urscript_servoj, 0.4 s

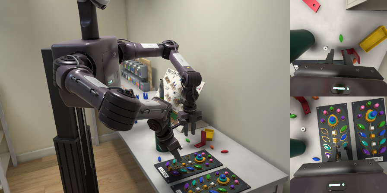R joints 80 38 -110 116 -48 -33 122, 420 -51 869, 33 23 -91, 58 -81 0, 12. L joints 87 40 -110 101 -69 -7 92, 450 175 870, 0 0 -100, 84 54 0, 29. Torso joints 778. Base. Camera 539 -921 1460, -26 91 -33, 97 26 -5
servoj([1.3950, 0.6597, -1.9245, 2.0330, -0.8378, -0.5825, 2.1223]) # right
rq_move(228) # right
servoj([1.5150, 0.7041, -1.9151, 1.7579, -1.1988, -0.1182, 1.6113]) # left
rq_move(188) # left
set_torso([0.778])
set_base([0.000, 0.000, 0.0000])

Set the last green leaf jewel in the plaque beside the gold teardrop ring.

servoj([1.3389, 0.6030, -1.9468, 1.9678, -0.7722, -0.6059, 2.0608]) # right
rq_move(255) # right
servoj([1.4480, 0.7919, -1.9318, 1.7567, -1.1455, -0.1680, 1.6821]) # left
set_base([0.000, 0.000, 0.0001])
